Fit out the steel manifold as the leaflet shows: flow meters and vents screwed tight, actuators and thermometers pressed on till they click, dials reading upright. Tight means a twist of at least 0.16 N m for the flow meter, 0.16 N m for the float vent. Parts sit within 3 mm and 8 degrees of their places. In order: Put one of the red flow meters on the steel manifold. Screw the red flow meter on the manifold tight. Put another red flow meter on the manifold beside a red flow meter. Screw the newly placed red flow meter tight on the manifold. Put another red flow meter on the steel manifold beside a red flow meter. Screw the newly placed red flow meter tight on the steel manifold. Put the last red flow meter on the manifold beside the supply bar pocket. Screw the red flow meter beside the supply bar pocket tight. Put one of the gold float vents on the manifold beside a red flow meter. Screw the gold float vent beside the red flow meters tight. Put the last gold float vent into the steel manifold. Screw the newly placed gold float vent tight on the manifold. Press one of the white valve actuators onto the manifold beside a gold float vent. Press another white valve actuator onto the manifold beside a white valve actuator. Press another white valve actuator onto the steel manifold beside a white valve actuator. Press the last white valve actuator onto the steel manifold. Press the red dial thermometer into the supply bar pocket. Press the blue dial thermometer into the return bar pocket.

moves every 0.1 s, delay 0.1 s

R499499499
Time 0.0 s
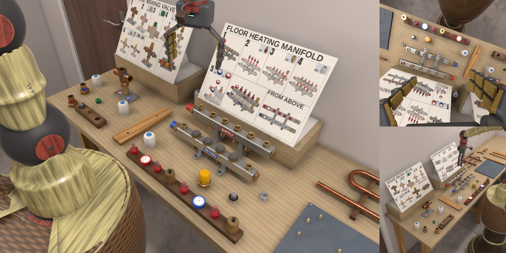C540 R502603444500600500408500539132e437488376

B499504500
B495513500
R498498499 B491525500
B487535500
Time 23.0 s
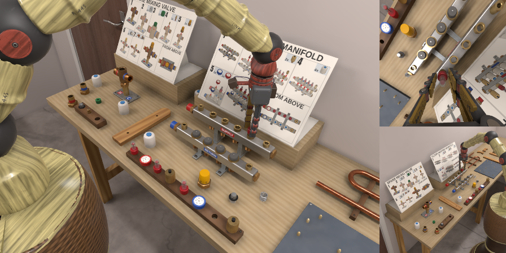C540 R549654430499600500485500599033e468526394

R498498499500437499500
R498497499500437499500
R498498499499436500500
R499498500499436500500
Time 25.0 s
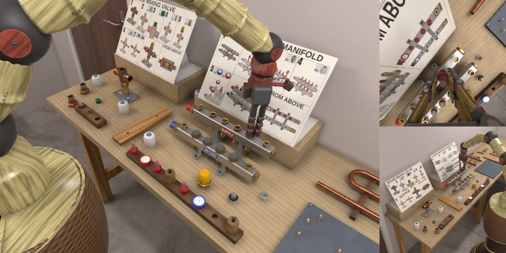C540 R549654430500600500486500401025e468526394

R498498500500563500500
R498498500500564500500
R498498500501564500500
R498498500501564500500
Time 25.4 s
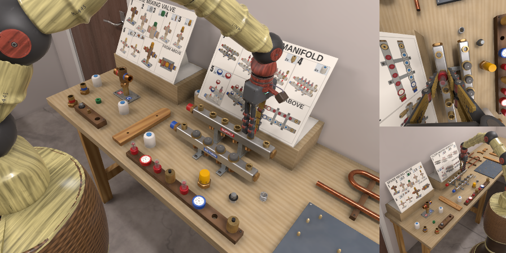C540 R549654430500600500414500448025e468527394

R498498500500563500500
R499498500500563500500
R499498500500564500500
R499498500500564500500
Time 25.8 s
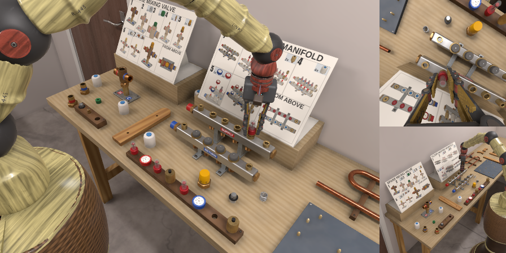C540 R549654430500600500410500544025e468527395

R499498500500564499500
R499498500500564499500
R499498500500564499500
R499498500500564499500
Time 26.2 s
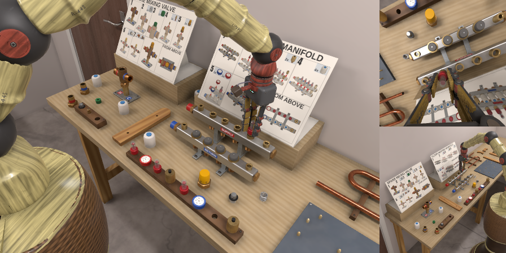C540 R549654430500600500467500595025e468527395

R499498500500563500500
R499498500500563500500
R499498500500564499500
R499498499500564499500
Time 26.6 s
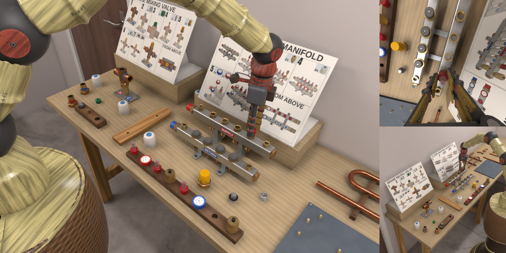C540 R549654430499600500553500585025e468527394

R499498499500564500500
R499498499500564500500
R499498499500564500500
R499498499500563500500
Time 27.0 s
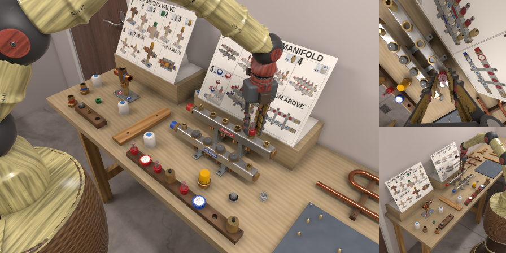C540 R549654430500600500599500512025e468527394

R499498499500563500500
R499498499500560500510
R499498499500542500508
R498498499500521500500
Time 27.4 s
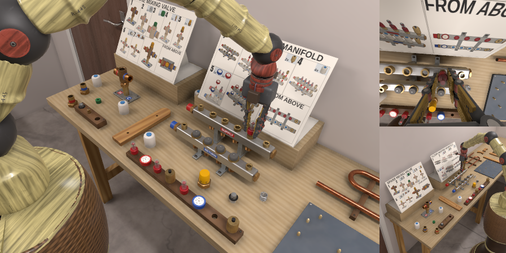C540 R549655430500600500573500432025e468527394

hold
hold
hold
hold
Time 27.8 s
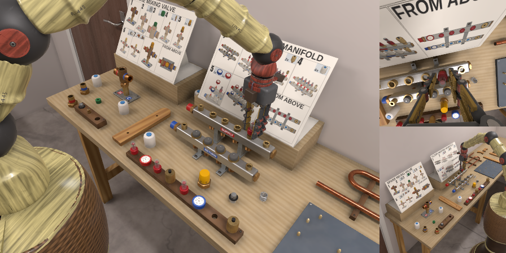C540 R549655430500600500559500420033e468527394

hold
hold
R499498499500477500500
R499498499500453500500
R499498499500440499500
